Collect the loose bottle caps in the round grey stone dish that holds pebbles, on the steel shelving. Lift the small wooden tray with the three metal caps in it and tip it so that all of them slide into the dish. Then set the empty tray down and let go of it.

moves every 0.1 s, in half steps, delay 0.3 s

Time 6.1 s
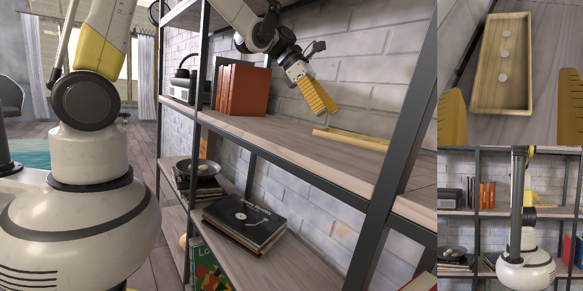C517 R579516401554571454436499423111e454428383

hold
hold
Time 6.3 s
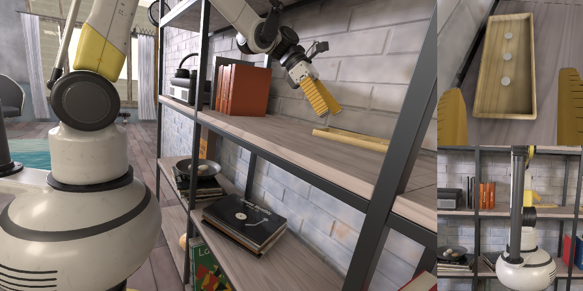C517 R581516400554571455436500423111e456428384

hold
R513508491500508500500
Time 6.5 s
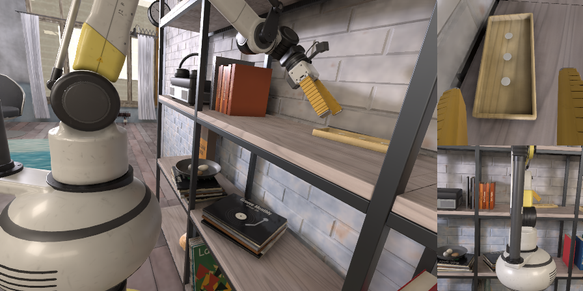C517 R581516401554571455436500423111e456428384

R527520480500516500500
R546536468500522500500
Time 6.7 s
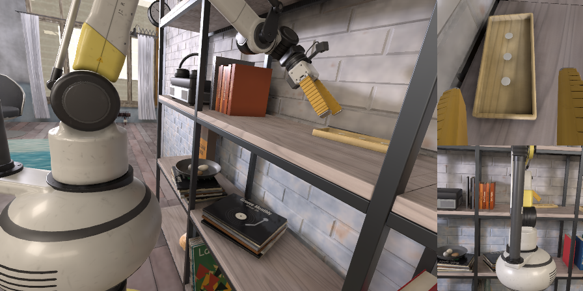C517 R581516401554571455436500423111e455428384

R550544463500524500500
R545544466500520500500
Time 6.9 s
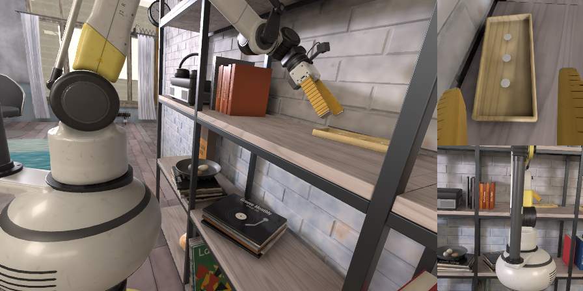C517 R582516399553571453433500425111e457429384

R530540473
R516530480
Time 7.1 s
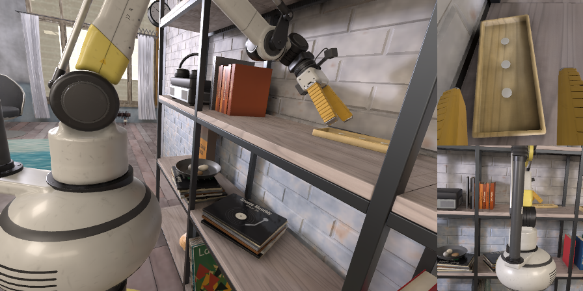C517 R587520396549571449428500431111e463431386

R511524488500500500500
R507512496
